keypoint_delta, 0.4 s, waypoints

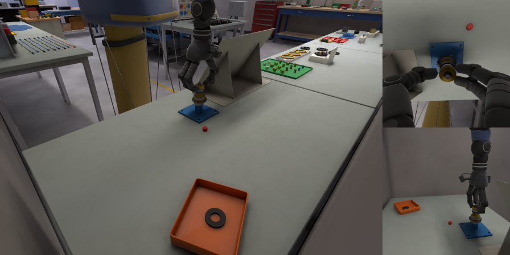R 35 316 749, -1 100 0, -78 0 -63, 35, tips 0 -29 158, 15 28 160, -15 28 160. Base. Camera 425, 0 55 83, 100 0 0

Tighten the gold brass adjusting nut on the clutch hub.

R498500500464500515538500484t500501500i500500500m500500500
